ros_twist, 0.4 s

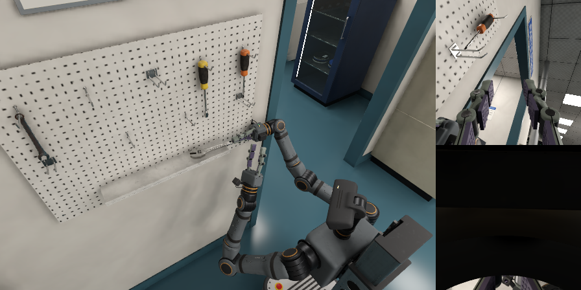R 574 175 8, 7 100 2, 0 2 -100, 0. L 418 179 76, 36 -42 83, -93 -16 33, 40. Camera -156 715 829, 62 -38 -69, -52 -85 0

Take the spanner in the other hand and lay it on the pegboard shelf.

right_twist: {linear: {x: 0.002, y: 0.043, z: -0.001}, angular: {x: 0.00, y: 0.00, z: 0.00}}
right_gripper: {position: 0.000}
left_twist: {linear: {x: 0.000, y: 0.000, z: 0.000}, angular: {x: 0.00, y: 0.00, z: 0.00}}
left_gripper: {position: 0.040}
